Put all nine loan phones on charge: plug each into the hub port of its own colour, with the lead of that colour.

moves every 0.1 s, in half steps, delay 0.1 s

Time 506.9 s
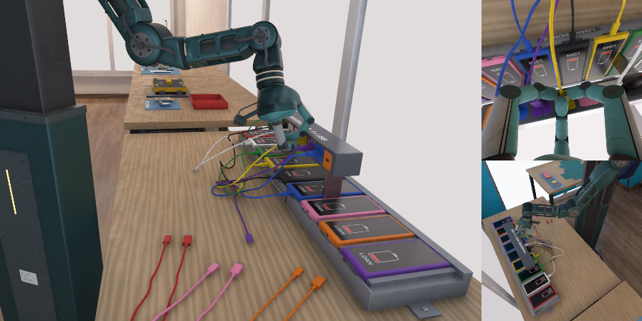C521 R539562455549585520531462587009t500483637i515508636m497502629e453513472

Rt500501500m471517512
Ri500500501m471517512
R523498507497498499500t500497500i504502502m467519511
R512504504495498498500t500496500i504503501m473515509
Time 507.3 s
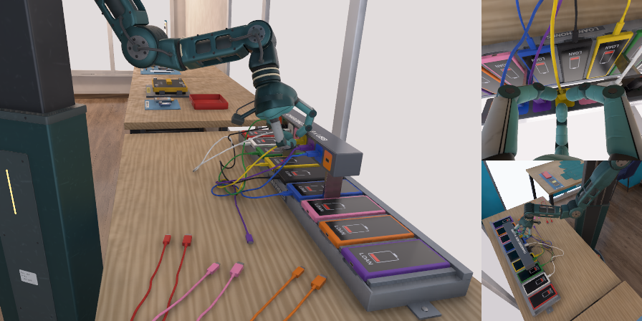C521 R540560455551584518530463588019t500484636i514508636m483510633e452513473

R503500503494498489500
R492502501496496476500m480512509
R485504501498494465500m483510508
R482512502499492460500m491505506
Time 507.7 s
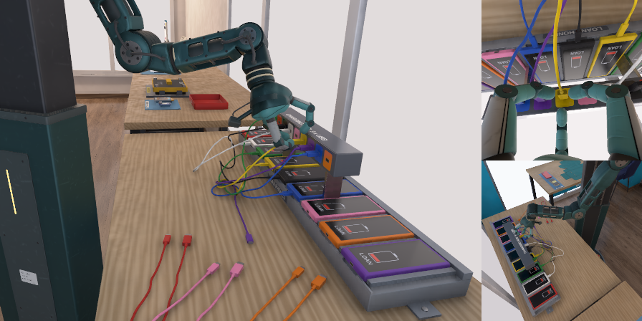C521 R538560454561577517524462589037t500479636i518511636m467519639e441519474

R488514502498492458500m501500503
R492512501497494467500i499500500m517490496
R496508499498496477500m520488494
R500504500m516491494
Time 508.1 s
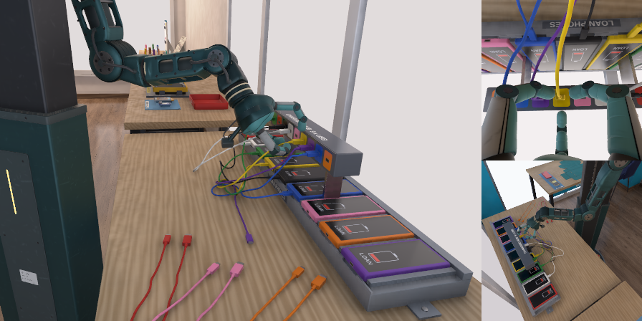C521 R536562455578560519509459591035t500479636i518511636m469518642e428523476

R500502500501500496500m509495496
hold
hold
hold
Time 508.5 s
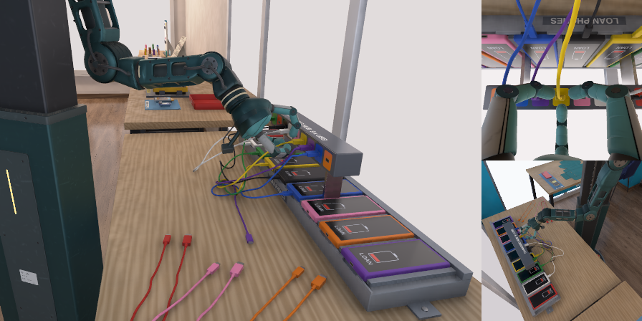C521 R536562455580557520507459591025t500479636i518510636m481511637e428523476

R500500500
Rt500502500i498499500m502499500
R504502499498500501500t500504500i496498500m504498500
R506502498t500504500m504498500
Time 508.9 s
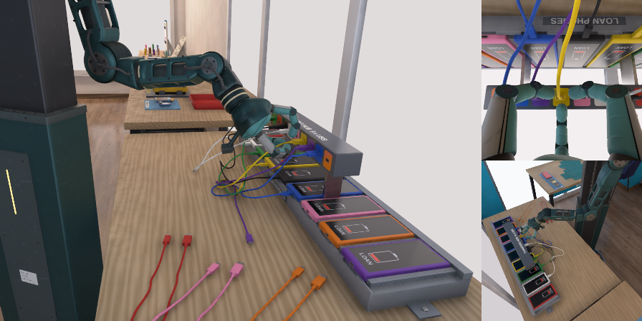C521 R536562455580557520507459591024t500480637i517510636m482510636e428523476

R504500499t500504500i496498500m504497500
Rt500504500i496498500m504497500
Rt500504500i496498500m504497500
Rt500504500i496498500m500500499
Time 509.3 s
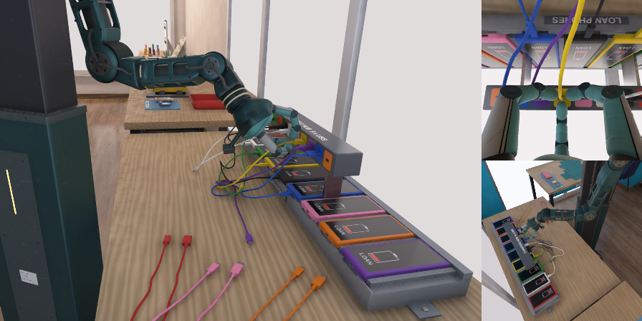C521 R537562454580557519507459591013t500486636i513507636m487508637e428523476

R500502500501500502500t500504500i496497500m499500499
Rt500505500i496498500
R501498502t500505500i496497500
R501496504t500505500i495497500
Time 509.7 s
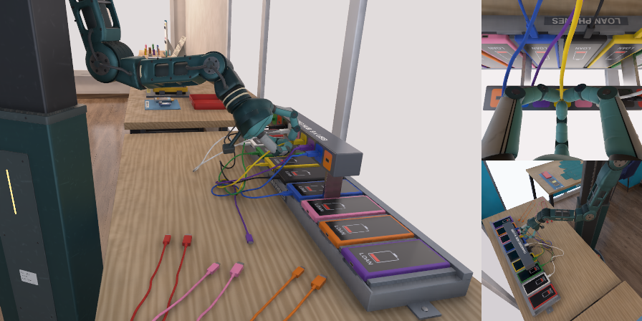C521 R537563454579558519507459591007t500490637i509505637m487508636e429523476

R506496506t500503499
R510498505t500504497i494497496m505497498
R515498505t500505496
R518498504i494496495m505497497
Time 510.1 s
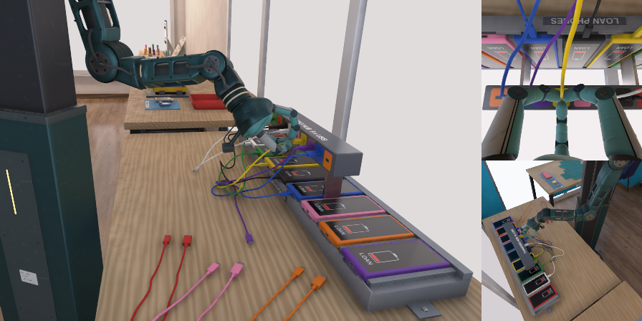C521 R537563455579558519508459591004t500491637i508504637m488507635e429523476

R521498505m502499498
R523498507m502499499
R523498507
R523498505
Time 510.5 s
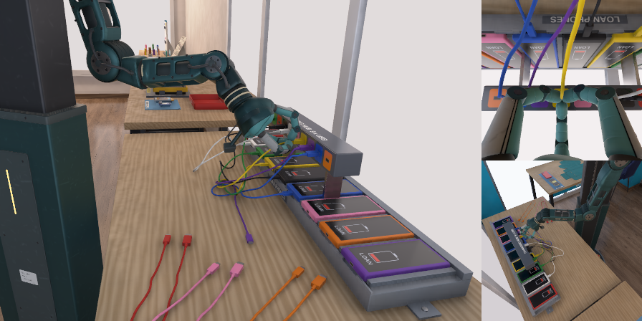C521 R538563455579558519508459591003t500492636i508504636m490506634e430522476

hold
hold
hold
R526498508
R530498508
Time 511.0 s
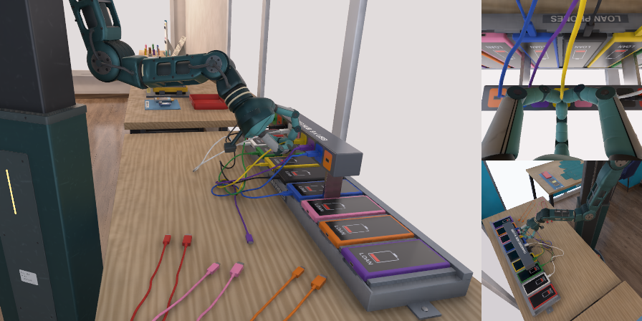C521 R538562455579558519508459591003t500492636i508504636m490506633e431522476

R532498508
R528498507
R519498506t500506498i493496497m503498500
R508498504
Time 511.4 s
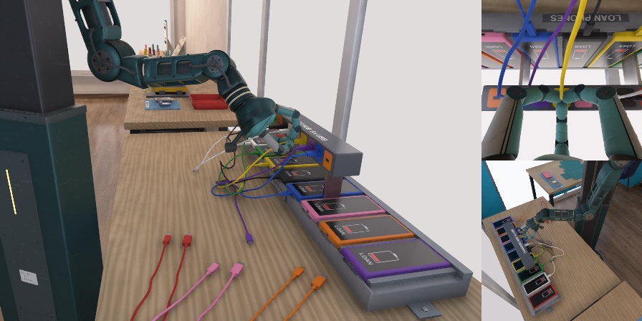C521 R538562455579558519508459591003t500491636i508504635m490506633e431522476

R498498501t500507497i492495496m504498499
R491498499t500507496i491495494m505497497
Rt500505497i494496496m503499499
Rt500504497i495497496m500500501
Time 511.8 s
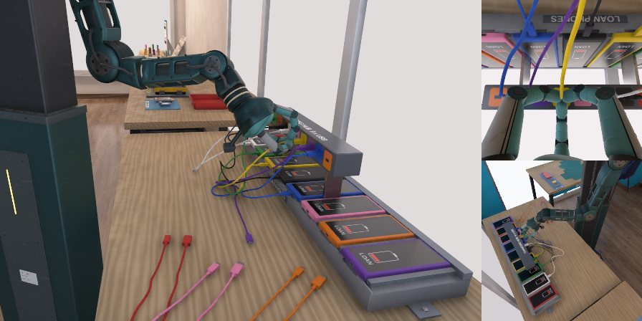C521 R537562455579558520507459591001t500492637i507504636m492505633e428523476

R496500501i495497497m500500501
hold
hold
R494502500t500505497
R491504499
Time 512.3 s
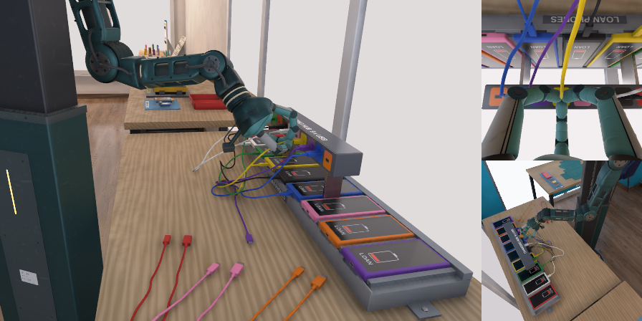C521 R537562455579558520507459591001t500492637i507504637m491505634e428523476

R489504498
R489504498i494497496m501499500
R486502496
R486502496t500505496m502499499
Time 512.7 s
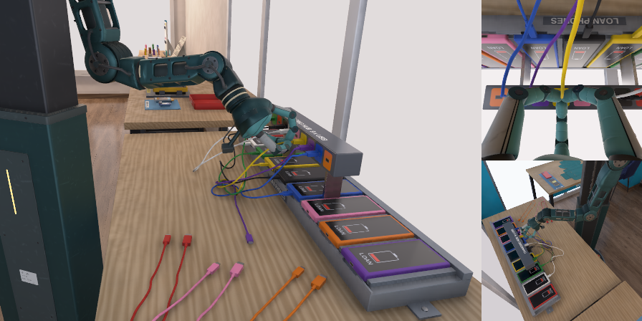C521 R536563455579557520507459591001t500492638i507504637m491505635e427523476

hold
Rt500505496
hold
hold
R496500499t500504497i496498496
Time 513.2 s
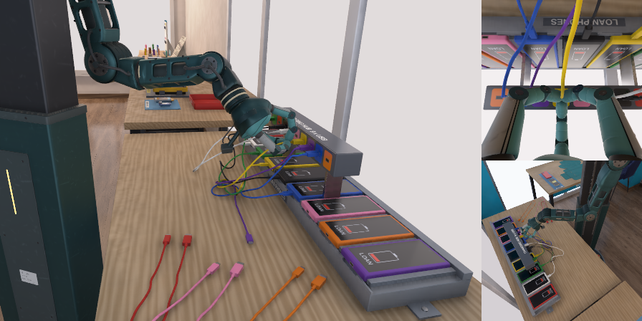C521 R536563455579557520507459591001t500492638i506504638m491505635e427523476

R502500499t500497498i502501498m498501501
Rt500490499i508505498m493504502
R493500498t500488499i510506499m492505503
R470496493t500490499i510506499
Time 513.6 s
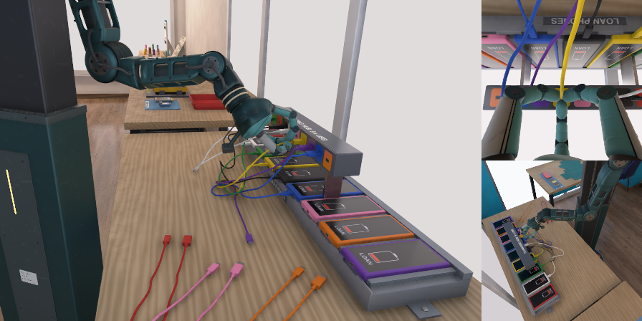C521 R536563455579558520507459591014t500484637i512507636m486508636e428523476

R449486488t500495500i506503501
R442462486499506498500t500499500i502501500
R446442485500514500500
R454448478501536502500
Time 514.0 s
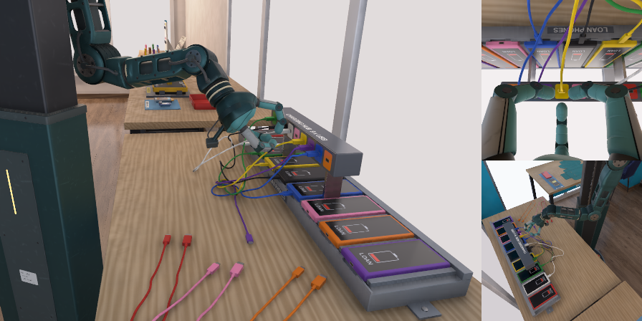C521 R525556452580558516512459591023t500480637i518510636m483510637e419525478

R464468468503560503500
R484490465504572505500
R507504466505576507500
R524514466507578508500
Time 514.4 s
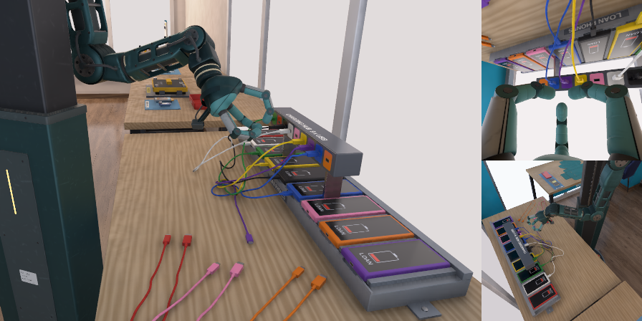C521 R521552444577561480553458574023t500480637i517510636m483510637e422524479

R531518468507576508500
R533520467506576506500
R534518469508576504500
R528514471509576501500
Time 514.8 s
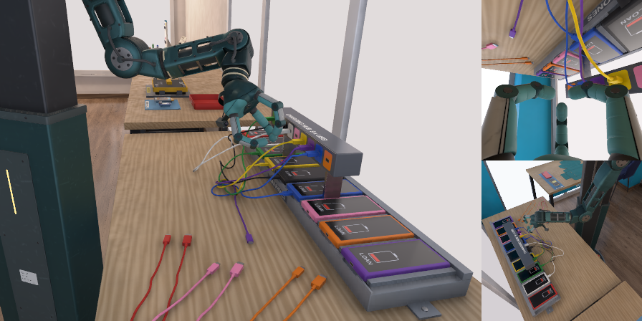C521 R527557436553565446585458533023t500480637i517510636m483510637e445517478

R521512474508574499500
R510510480508574497500
R499506485507576495500
R483504495506576494500
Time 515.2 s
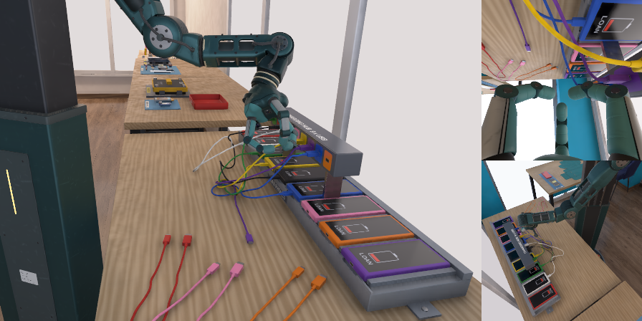C521 R528559432520568429588455483023t500480637i517510636m483510637e467503476

R471502502506576494500
R459502510504576494500
R451502513504576494500
R445506517504576494500
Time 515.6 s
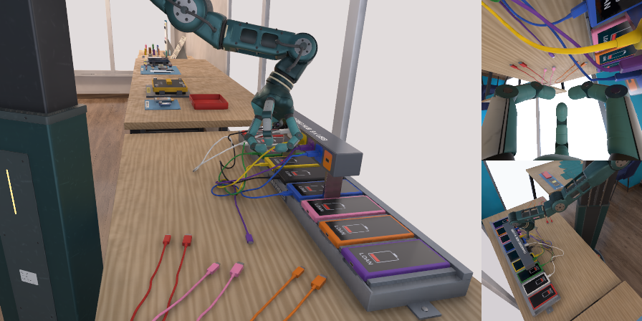C521 R520559433484570430563453439023t500480637i517510636m483510637e478490471

R443508518506576494500
R443512518509576495500
R444518515511576496500
R451522513513574494500
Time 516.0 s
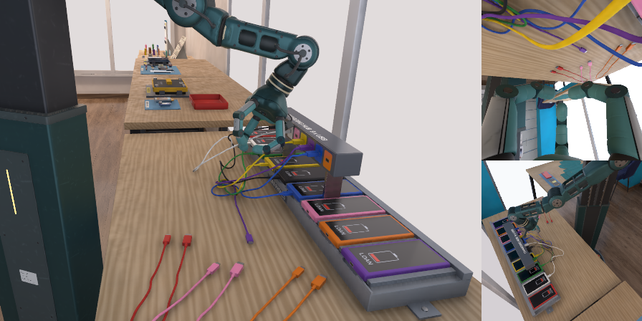C521 R507562438453574452520456413023t500480637i517510636m483510637e477490465

R458524508516574490500
R464524506516572484500
R470524504516572480500
R474522505511570477500
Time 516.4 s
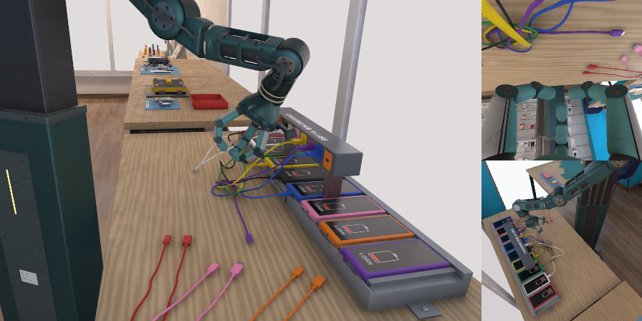C521 R500567440446583489468467411023t500480637i517510636m483510637e466500457

R478516503506570475500
R480512505502566474500
R482510504500562475500
R489506504498548482500
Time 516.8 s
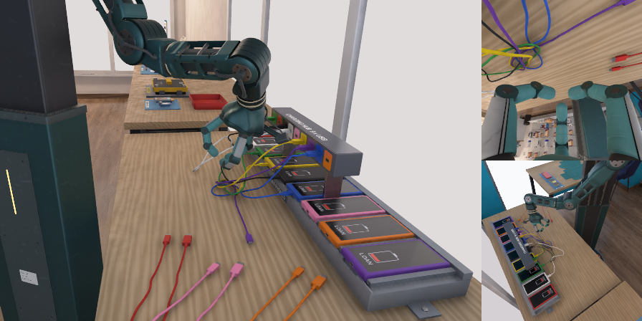C521 R496570442463592513425479437023t500480637i517510636m483510637e448512458

R492504503496532489500
R498502501498516494500
hold
hold
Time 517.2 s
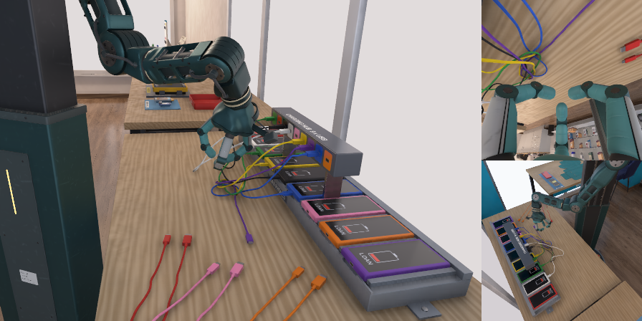C521 R495571442471594518415483450023t500480637i517510636m483510637e442516460

hold
hold
B501500493
B503500479
B505500463
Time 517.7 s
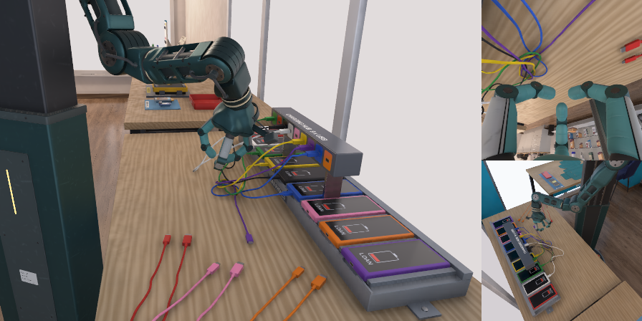C521 R495571441470594518415483450023t500480637i517510636m483510637e442516459

B506500450
R499500498 B508499439
R499500498 B509499430
B510499426
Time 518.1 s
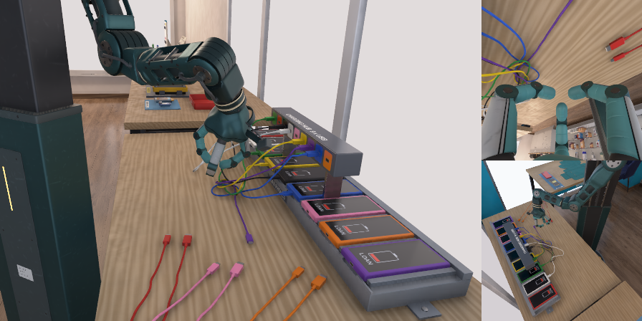C521 R492571430474594522408483464023t500480637i517510636m483510637e443516455

B510499425
B510499426
B509499430
B508499439
